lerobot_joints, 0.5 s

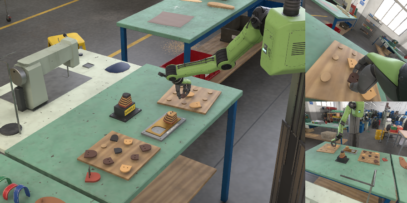R joints 14 34 54 -97 125, 328 -554 63, -5 -5 -100, -78 -62 7, 30, tips 15 23 124, 24 68 125, 5 68 125, -10 42 57. Torso joints 923. Base. Camera 919 1588 1283, -17 -85 -49, -98 20 -1
{"j1.pos": 14.1, "j2.pos": 34.2, "j3.pos": 54.1, "j4.pos": -97.2, "j5.pos": 124.7, "grip.pos": 31, "thumb_x.pos": 15.2, "thumb_y.pos": 23.5, "thumb_z.pos": 124.2, "index_x.pos": 23.7, "index_y.pos": 68.4, "index_z.pos": 125.4, "middle_x.pos": 5.5, "middle_y.pos": 68.1, "middle_z.pos": 125.0, "ring_x.pos": -9.9, "ring_y.pos": 41.9, "ring_z.pos": 56.6, "t1.pos": 922.6, "forward.pos": 0.0, "left.pos": 0.0, "turn_left.pos": 0.0}

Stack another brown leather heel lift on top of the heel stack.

{"j1.pos": 14.0, "j2.pos": 34.2, "j3.pos": 54.5, "j4.pos": -97.4, "j5.pos": 124.8, "grip.pos": 16, "thumb_x.pos": 18.1, "thumb_y.pos": 51.4, "thumb_z.pos": 115.1, "index_x.pos": 22.4, "index_y.pos": 54.7, "index_z.pos": 121.6, "middle_x.pos": 6.1, "middle_y.pos": 54.5, "middle_z.pos": 120.1, "ring_x.pos": -9.9, "ring_y.pos": 42.9, "ring_z.pos": 55.7, "t1.pos": 922.6, "forward.pos": 0.0, "left.pos": 0.0, "turn_left.pos": 10.5}
